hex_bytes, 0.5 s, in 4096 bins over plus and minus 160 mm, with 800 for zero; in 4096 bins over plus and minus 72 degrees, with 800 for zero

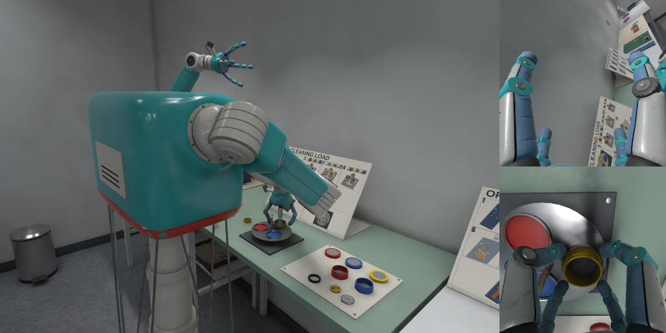R 114 482 1015, -1 100 1, 99 2 -13, 58, tips 0 -36 123, 35 0 123, 0 36 123, -35 0 123. L -29 -82 1180, 89 7 -46, -45 -5 -89, 126, tips 0 73 123, 73 0 123, 0 -73 123, -73 0 123. Base. Camera 532, 0 26 97, 100 0 0

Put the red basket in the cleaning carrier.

74B88C4F97BE97E86E89C80080080080F80080180080F8017F1800801800800800800800800000800800800800800800800800800800800800800800800
